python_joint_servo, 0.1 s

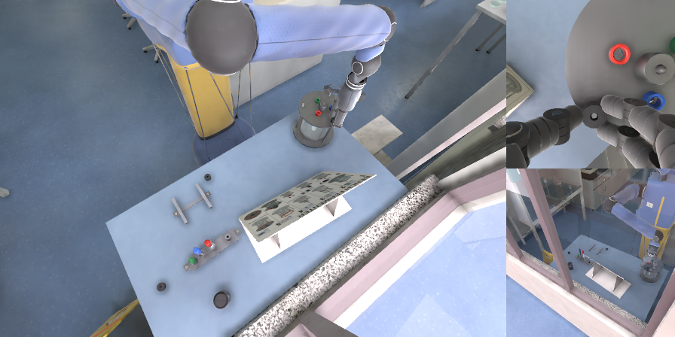R joints 105 1 -106 95 -73 13 54, 679 203 193, 0 1 -100, -64 77 1, 15, tips 0 -19 176, 15 20 178, -15 17 178. Torso joints 790. Base. Camera 962 -373 922, -35 24 -90, 55 83 0
arm.servo_j([1.826, 0.020, -1.851, 1.665, -1.269, 0.227, 0.950])
arm.gripper.move(0.015)
arm.move_thumb(0.000, -0.019, 0.176)
arm.move_index(0.015, 0.020, 0.178)
arm.move_middle(-0.015, 0.017, 0.178)
torso.move(0.790)
base.move(0.000, 0.000, 0.000)

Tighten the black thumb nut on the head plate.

arm.servo_j([1.796, 0.030, -1.806, 1.665, -1.317, 0.200, 1.376])
arm.gripper.move(0.000)
arm.move_thumb(0.000, -0.001, 0.168)
arm.move_index(0.015, 0.006, 0.173)
arm.move_middle(-0.015, 0.004, 0.173)
torso.move(0.789)
